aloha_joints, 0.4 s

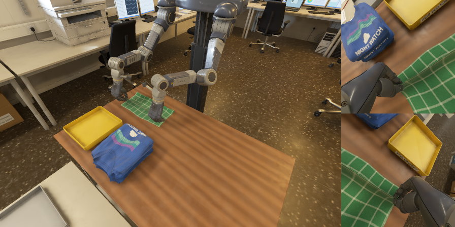R joints 4 50 -23 51 16 -90 12, 585 -140 845, -48 -1 -88, 88 2 -48, 0, tips 15 40 124, 21 53 125, 5 51 125, -13 47 122, -28 49 110. L joints 11 51 -37 55 26 -89 20, 577 146 845, -48 -2 -88, -88 -2 48, 0, tips 14 -41 125, 20 -51 126, 3 -49 126, -13 -47 122, -28 -49 109. Torso joints 608. Base. Camera 1076 634 1514, -57 -46 -68, -63 77 1
[0.197, 0.884, -0.653, 0.953, 0.447, -1.560, 0.352, 0.00, 0.014, -0.041, 0.125, 0.020, -0.051, 0.126, 0.003, -0.049, 0.126, -0.013, -0.047, 0.122, -0.028, -0.049, 0.109, 0.066, 0.874, -0.402, 0.887, 0.274, -1.568, 0.216, 0.00, 0.015, 0.040, 0.124, 0.021, 0.053, 0.125, 0.005, 0.051, 0.125, -0.013, 0.047, 0.122, -0.028, 0.049, 0.110, 0.608, 0.000, 0.000, 0.000]

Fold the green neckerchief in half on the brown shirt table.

[0.159, 0.926, -0.642, 0.819, 0.465, -1.515, 0.321, 0.00, 0.017, -0.061, 0.117, 0.020, -0.039, 0.121, 0.005, -0.044, 0.123, -0.013, -0.047, 0.122, -0.028, -0.049, 0.109, 0.032, 0.944, -0.391, 0.712, 0.293, -1.506, 0.194, 0.00, 0.017, 0.056, 0.117, 0.020, 0.044, 0.121, 0.005, 0.046, 0.123, -0.013, 0.048, 0.122, -0.028, 0.050, 0.110, 0.608, 0.000, 0.000, 0.000]
